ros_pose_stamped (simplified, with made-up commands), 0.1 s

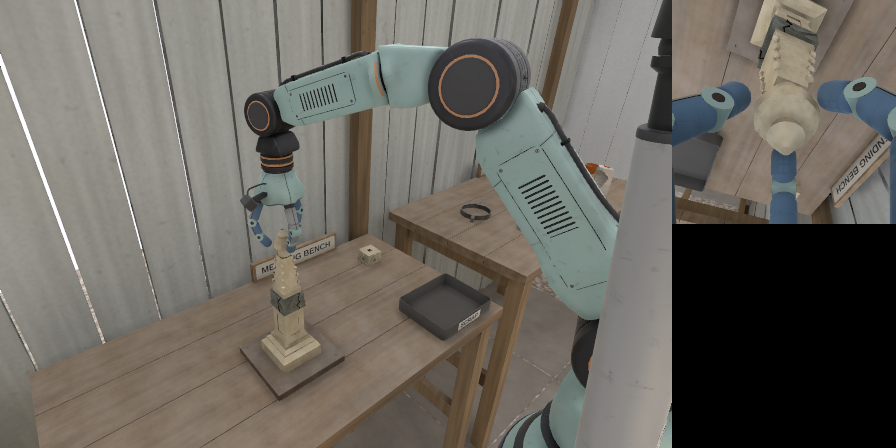R 524 171 321, -2 0 -100, 99 -11 -2, 47, tips 0 -31 146, 28 15 146, -27 16 146. Base. Camera -88 518 720, 70 -55 -46, -62 -79 0
pose: {position: {x: 0.5242, y: 0.1713, z: 0.3212}, orientation: {x: -0.746, y: -0.666, z: 0.006, w: 0.006}}
gripper: {position: 0.0471}
thumb: {thumb_x: 0.0000, thumb_y: -0.0314, thumb_z: 0.1462}
index: {index_x: 0.0276, index_y: 0.0155, index_z: 0.1464}
middle: {middle_x: -0.0275, middle_y: 0.0156, middle_z: 0.1462}
base: {forward: 0.0000, left: 0.0000, turn_left: 0.000}

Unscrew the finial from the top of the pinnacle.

pose: {position: {x: 0.5243, y: 0.1711, z: 0.3215}, orientation: {x: -0.883, y: -0.469, z: 0.004, w: 0.004}}
gripper: {position: 0.0473}
thumb: {thumb_x: 0.0000, thumb_y: -0.0308, thumb_z: 0.1461}
index: {index_x: 0.0273, index_y: 0.0155, index_z: 0.1463}
middle: {middle_x: -0.0277, middle_y: 0.0157, middle_z: 0.1461}
base: {forward: -0.0001, left: 0.0002, turn_left: 0.000}
